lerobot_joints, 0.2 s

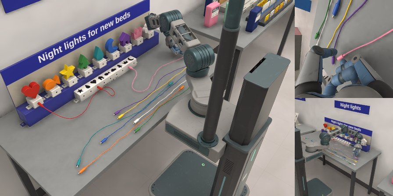R joints 40 -21 65 61 70 64 -73, 467 -396 22, -52 -26 -81, 85 -21 -48, 18, tips 0 -39 157, -16 0 127, 0 -2 144, 22 0 96. Torso joints 575. Base. Camera -391 924 1056, 49 -56 -67, -75 -66 0
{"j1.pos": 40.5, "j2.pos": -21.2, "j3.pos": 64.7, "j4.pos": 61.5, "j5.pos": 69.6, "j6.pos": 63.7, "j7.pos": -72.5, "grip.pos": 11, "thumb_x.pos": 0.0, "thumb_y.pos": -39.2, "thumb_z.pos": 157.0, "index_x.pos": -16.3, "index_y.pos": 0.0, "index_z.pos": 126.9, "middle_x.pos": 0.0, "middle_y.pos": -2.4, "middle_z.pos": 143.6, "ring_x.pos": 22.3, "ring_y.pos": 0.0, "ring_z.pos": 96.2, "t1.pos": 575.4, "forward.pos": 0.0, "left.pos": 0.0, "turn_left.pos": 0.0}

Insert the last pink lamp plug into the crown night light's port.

{"j1.pos": 42.1, "j2.pos": -22.7, "j3.pos": 66.1, "j4.pos": 61.5, "j5.pos": 66.4, "j6.pos": 62.9, "j7.pos": -69.3, "grip.pos": 2, "thumb_x.pos": 0.0, "thumb_y.pos": -39.5, "thumb_z.pos": 156.6, "index_x.pos": -17.2, "index_y.pos": 0.0, "index_z.pos": 127.1, "middle_x.pos": 0.0, "middle_y.pos": -11.5, "middle_z.pos": 135.7, "ring_x.pos": 23.4, "ring_y.pos": 0.0, "ring_z.pos": 98.7, "t1.pos": 575.4, "forward.pos": 0.0, "left.pos": 0.0, "turn_left.pos": 0.0}
